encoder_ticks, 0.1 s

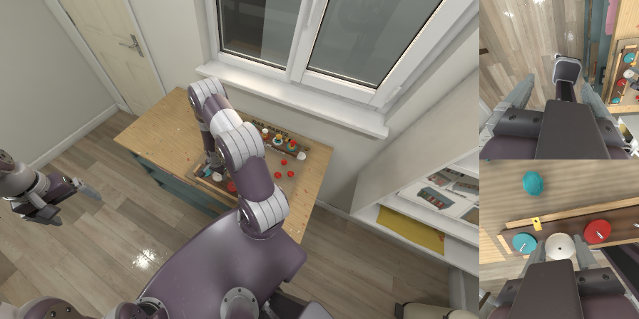R joints 12 46 23 109 1 1 59, 374 -258 87, 0 0 -100, -95 -31 0, 57. L joints -2 13 2 110 0 55 2, 415 177 395, 0 0 -100, 0 -100 0, 94. Torso joints 805. Base. Head -43 57. Camera -6 -47 887, 40 -37 -84, -68 -73 0
2189,2576,2313,3283,2059,2065,2717,57,2027,2198,2075,3295,2048,2672,2069,94,805,0,0,2048,1562,2700

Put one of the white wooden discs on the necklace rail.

2188,2583,2315,3276,2065,2062,2712,49,2027,2198,2075,3295,2048,2672,2069,94,805,0,0,2048,1563,2700
